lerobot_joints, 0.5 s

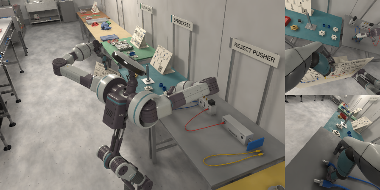R joints 119 19 -121 108 -122 29 -135, 603 152 9, 0 0 -100, 44 90 0, 33, tips 24 21 138, 24 94 138, 9 55 92. L joints 83 119 -57 100 134 -89 6, 321 643 362, -42 -57 -71, -86 0 50, 0, tips 19 -48 152, 28 -65 154, 4 -67 155. Torso joints 486. Base. Camera -732 -1092 1240, 55 66 -51, 74 -67 -6
{"right_j1.pos": 119.2, "right_j2.pos": 19.5, "right_j3.pos": -121.2, "right_j4.pos": 108.0, "right_j5.pos": -121.7, "right_j6.pos": 29.3, "right_j7.pos": -134.6, "right_grip.pos": 28, "right_thumb_x.pos": 23.7, "right_thumb_y.pos": 21.0, "right_thumb_z.pos": 138.3, "right_index_x.pos": 24.0, "right_index_y.pos": 94.0, "right_index_z.pos": 138.5, "right_middle_x.pos": 8.8, "right_middle_y.pos": 54.6, "right_middle_z.pos": 92.3, "left_j1.pos": 83.2, "left_j2.pos": 118.7, "left_j3.pos": -57.4, "left_j4.pos": 100.2, "left_j5.pos": 133.6, "left_j6.pos": -89.5, "left_j7.pos": 6.2, "left_grip.pos": 0, "left_thumb_x.pos": 19.3, "left_thumb_y.pos": -48.3, "left_thumb_z.pos": 152.1, "left_index_x.pos": 28.4, "left_index_y.pos": -64.6, "left_index_z.pos": 154.2, "left_middle_x.pos": 4.5, "left_middle_y.pos": -67.2, "left_middle_z.pos": 154.6, "t1.pos": 485.9, "forward.pos": 0.0, "left.pos": 0.0, "turn_left.pos": 0.0}

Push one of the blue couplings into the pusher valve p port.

{"right_j1.pos": 117.6, "right_j2.pos": 19.6, "right_j3.pos": -120.5, "right_j4.pos": 107.7, "right_j5.pos": -124.1, "right_j6.pos": 30.6, "right_j7.pos": -132.5, "right_grip.pos": 19, "right_thumb_x.pos": 24.1, "right_thumb_y.pos": 26.4, "right_thumb_z.pos": 133.5, "right_index_x.pos": 25.7, "right_index_y.pos": 85.2, "right_index_z.pos": 135.4, "right_middle_x.pos": 8.8, "right_middle_y.pos": 54.6, "right_middle_z.pos": 92.5, "left_j1.pos": 83.1, "left_j2.pos": 118.7, "left_j3.pos": -57.3, "left_j4.pos": 100.2, "left_j5.pos": 133.6, "left_j6.pos": -89.7, "left_j7.pos": 6.4, "left_grip.pos": 0, "left_thumb_x.pos": 26.4, "left_thumb_y.pos": -80.0, "left_thumb_z.pos": 137.4, "left_index_x.pos": 28.9, "left_index_y.pos": -48.8, "left_index_z.pos": 147.2, "left_middle_x.pos": 6.1, "left_middle_y.pos": -55.6, "left_middle_z.pos": 149.1, "t1.pos": 486.1, "forward.pos": 0.0, "left.pos": 0.0, "turn_left.pos": 0.0}
